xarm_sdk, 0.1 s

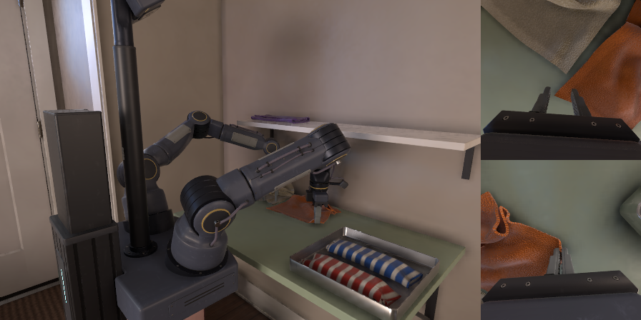R 593 -143 20, 4 4 -100, -69 -72 -5, 4. L 582 89 45, 0 0 -100, 58 -82 0, 40. Base. Camera -319 -764 489, 64 74 -22, 76 -65 -1
right.set_servo_cartesian([592.6, -143.5, 20.0, -177.0, -0.2, -43.9])
right.set_gripper_position(28)
left.set_servo_cartesian([582.3, 88.9, 45.0, 179.9, 0.2, 35.2])
left.set_gripper_position(312)
base.move(0.0, 0.0, 0.0)

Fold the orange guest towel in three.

right.set_servo_cartesian([590.5, -148.9, 20.2, -177.1, -0.2, -44.0])
right.set_gripper_position(5)
left.set_servo_cartesian([582.3, 89.0, 44.8, 179.9, 0.2, 35.2])
base.move(-0.1, -0.2, 0.0)
